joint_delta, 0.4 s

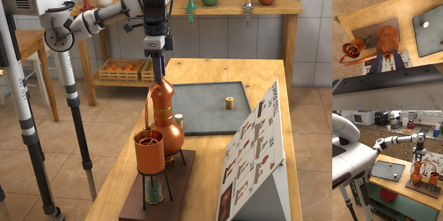R joints -21 108 78 89 72 102 101, 713 -233 1146, 0 -1 -100, -14 99 -1, 30. Torso joints 684. Base. Camera 1115 -1192 1592, -33 81 -48, 94 34 -6

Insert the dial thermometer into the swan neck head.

R502508493491494508503500 B500500500
